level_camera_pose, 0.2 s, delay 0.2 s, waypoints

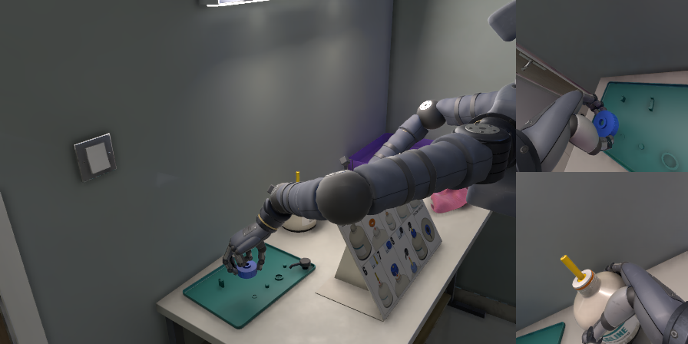R 96 690 1335, -83 39 -41, -44 0 90, 96, tips 15 -19 119, 21 110 121, 4 110 123, -13 109 121, -28 104 102. L -67 679 963, 0 100 0, 100 0 9, 45, tips 14 -17 124, 24 -76 125, 7 -77 125, -10 -42 56, -22 -41 51. Base. Camera 775, -2 40 92, 100 6 0
R524672584417539459456500590096t500500500i500500500m500500500r500500500l500500500 L483670491500600500600500509045t500500500i500500500m500500500r500500500l500500500 B500500500

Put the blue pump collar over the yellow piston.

R524673584417539459455500590096t499506501i499492502m500497501r500496501l500501500 L488665502501600500599500513031t501488498i499506499m500507499
